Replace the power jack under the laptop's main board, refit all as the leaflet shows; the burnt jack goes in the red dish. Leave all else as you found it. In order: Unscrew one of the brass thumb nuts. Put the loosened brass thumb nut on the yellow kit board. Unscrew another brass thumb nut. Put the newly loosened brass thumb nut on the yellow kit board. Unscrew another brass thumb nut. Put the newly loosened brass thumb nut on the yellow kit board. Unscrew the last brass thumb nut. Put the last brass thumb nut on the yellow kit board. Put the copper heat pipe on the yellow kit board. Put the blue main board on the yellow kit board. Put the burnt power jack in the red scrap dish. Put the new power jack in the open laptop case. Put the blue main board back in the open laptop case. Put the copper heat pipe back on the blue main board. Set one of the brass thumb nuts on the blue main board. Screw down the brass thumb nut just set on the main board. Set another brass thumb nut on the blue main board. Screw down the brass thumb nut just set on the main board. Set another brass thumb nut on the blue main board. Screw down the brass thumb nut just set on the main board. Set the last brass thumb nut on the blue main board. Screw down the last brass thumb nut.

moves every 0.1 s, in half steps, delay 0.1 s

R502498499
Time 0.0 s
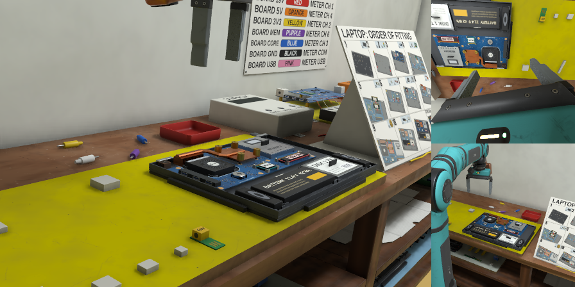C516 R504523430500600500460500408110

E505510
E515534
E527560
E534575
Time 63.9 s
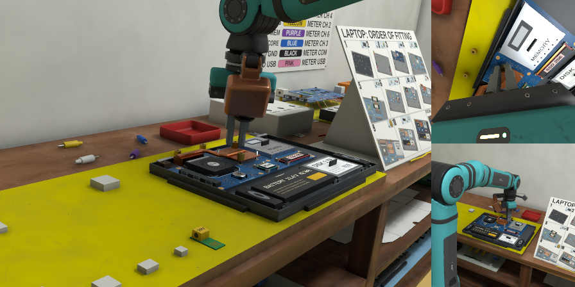C516 R516563470500600500597500525010

R502498500500426500507
R501498498500472500500
R501496498500536500500
R501496498501588498500
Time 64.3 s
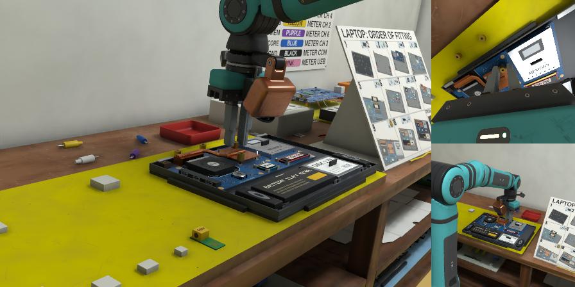C516 R516563470500600500588500548017

R501498498500622500500
R501498498500634500500
R502498498500636500500
R502498500500636500500
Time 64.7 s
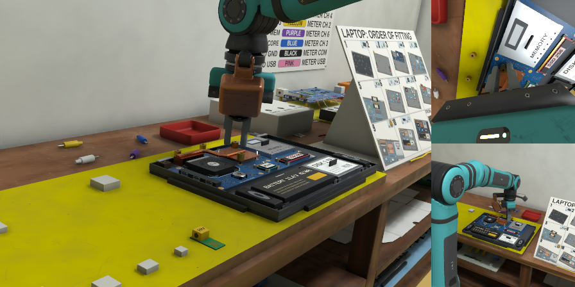C516 R516563470500600500596500473017

R502498499500636500500
R501498497500636500500
R500496497500636500500
R501498498502634501500
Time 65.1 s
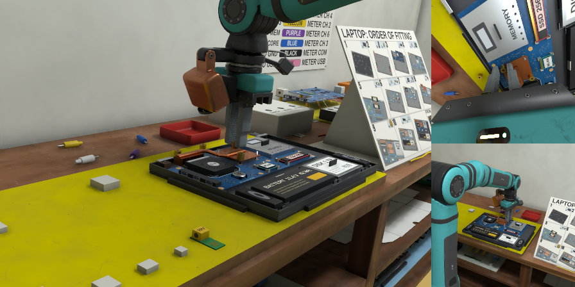C516 R516563470500600499544499410017

R501498498502634501500
R502498499502636500500
R500498498500636500500
R502498498500636500500
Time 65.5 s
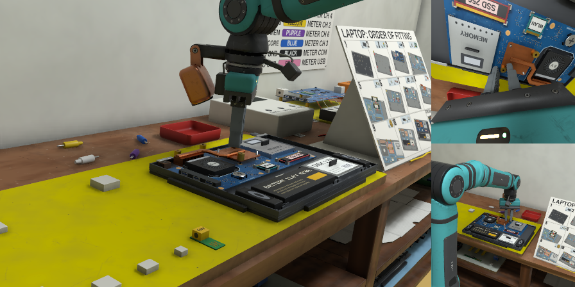C516 R516563470500600500463500407017

R501498497500636500500
R502496499500636500500
R501496499500636500500
R501498498501634498500
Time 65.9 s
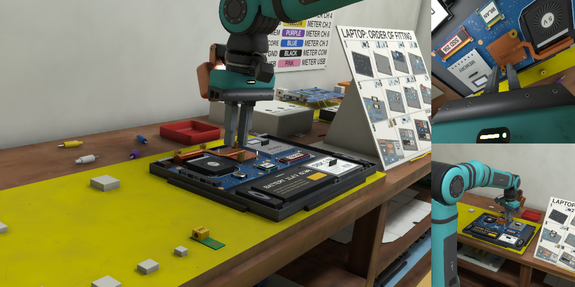C516 R516563470500600500403500475017

R501498498501634498500
R500498498500634500500
R500498498500636500500
R501498498500628500500
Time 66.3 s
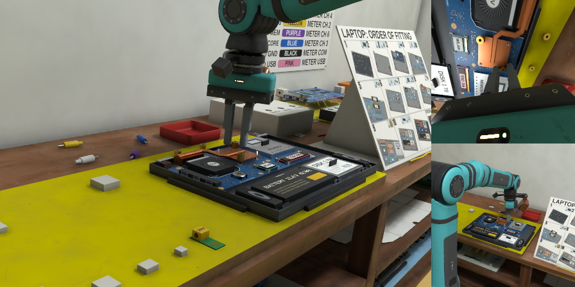C516 R516563470500600500411500546017

R502498499500588500500
R502498499500544500500
hold
R501498498500502500482
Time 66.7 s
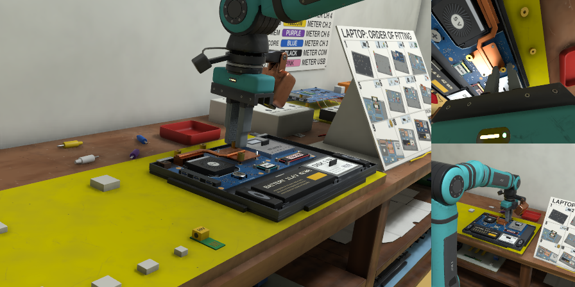C516 R516563470500600500436500576017

hold
hold
hold
R501496498500492500500
R501496498500454500500
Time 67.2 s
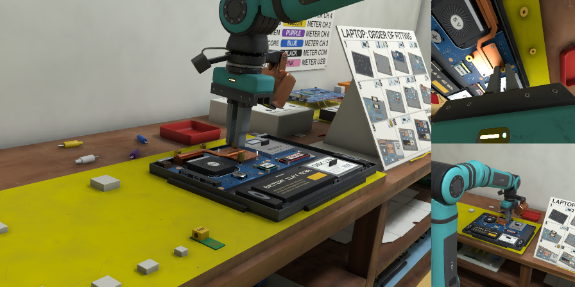C516 R516563470500600500435500576011

R501496498500410500500
R501496499500378500500
R502496499500368500500
R502496499500366500500
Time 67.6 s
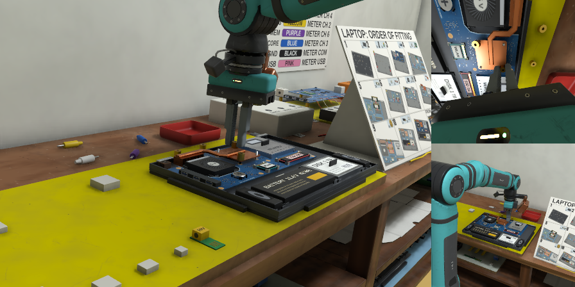C516 R516563470500600500402500522011

R502496498500364500500
R502496498500364500500
R502496498500364500500
R503496499500364500500
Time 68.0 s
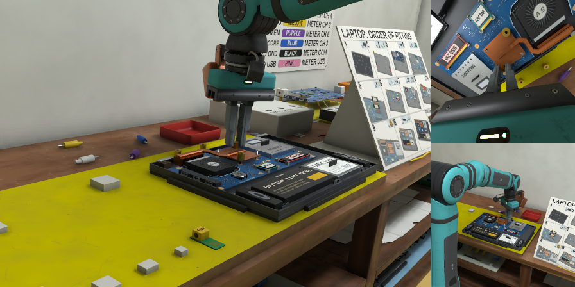C516 R516563470500600500425500434011

R501496498500364500500
R501496499500364500500
R502496499500366500500
R502496499500366500500
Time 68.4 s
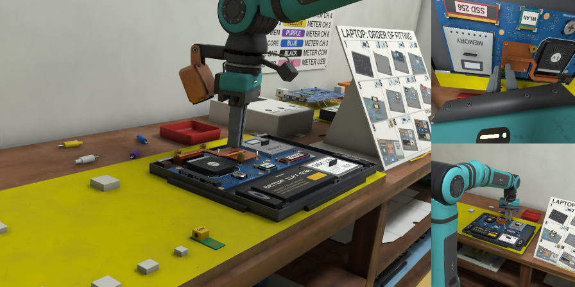C516 R516563470500600500488500401011

R502496500500364500500
R502496498500364500500
R502496499500364500500
R503496499500364500500
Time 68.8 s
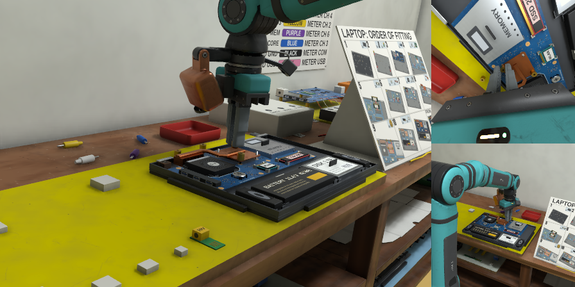C516 R516563470500600500573500432011

R503496500500364500500
R503496500500364500500
R502496499500366500500
R502496500500366500500
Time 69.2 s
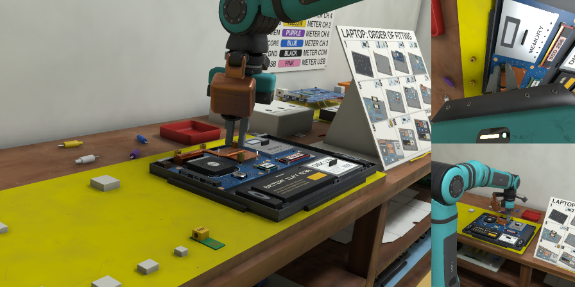C516 R516563470500600500600500508011

R502496500500374500500
R502496500500410500500
hold
hold
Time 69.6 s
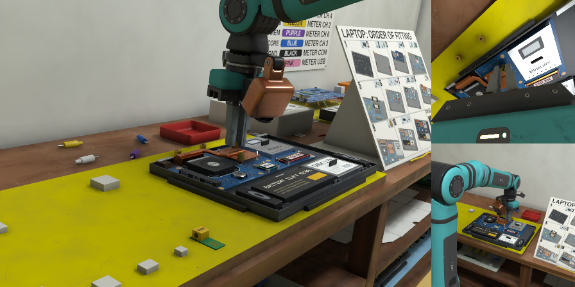C516 R516563470500600500584500554011

hold
hold
R500496500501500498510
R500496500501500498506
hold
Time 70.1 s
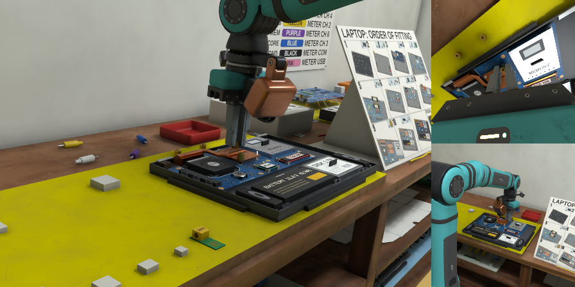C516 R516563470500600500583500555020

R501498498
R501498498500526500500
R501498498500570500500
R501498498500610500500
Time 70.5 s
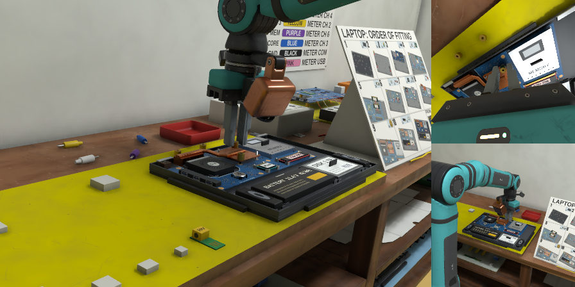C516 R516563470501600500591500542017

R503498499500630500500
R502498499500634500500
R502498498500634500500
R502498498500636502500
